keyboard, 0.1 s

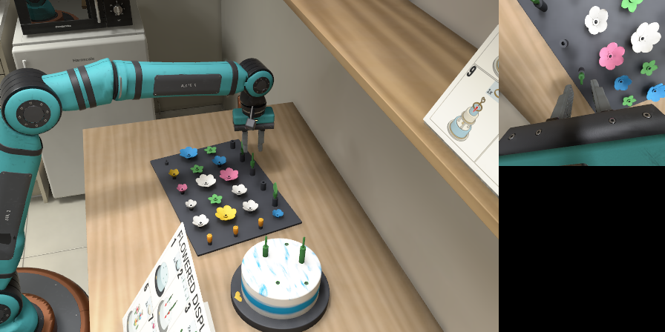R 22 874 1225, 0 100 0, -99 0 -13, 32. Camera 982, 1 61 79, 100 -1 0

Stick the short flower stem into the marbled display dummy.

> f2
